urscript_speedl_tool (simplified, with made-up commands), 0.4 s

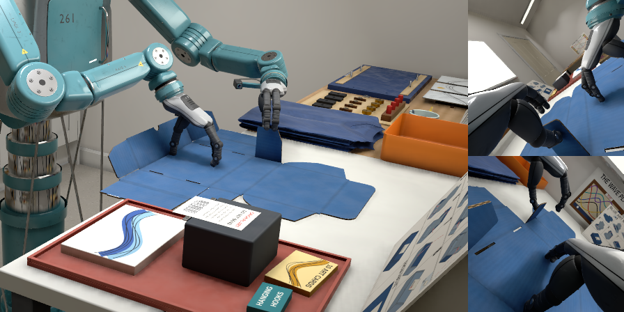R -48 465 1354, 1 100 0, 91 -1 -42, 90, tips 14 -5 124, 21 99 126, 4 102 124. L 113 401 1390, 1 83 -56, -2 56 83, 49, tips 15 -15 125, 21 -79 125, 4 -79 125. Base. Camera 1281, 3 32 95, 100 -9 0

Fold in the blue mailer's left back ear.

right: speedl(in_tool([-0.001, -0.001, 0.002, 0.00, 0.00, 0.00]), a=5)
right: rq_move(19)
right: set_thumb([0.003, 0.000, -0.001])
right: set_index([0.000, 0.000, 0.000])
right: set_middle([0.000, -0.003, 0.000])
left: speedl(in_tool([0.040, -0.052, 0.090, -0.31, 0.01, 0.00]), a=5)
left: rq_move(126)
left: set_thumb([0.000, 0.000, 0.000])
left: set_index([0.000, 0.000, 0.000])
left: set_middle([0.000, 0.000, 0.000])
set_base([0.000, 0.000, 0.000])
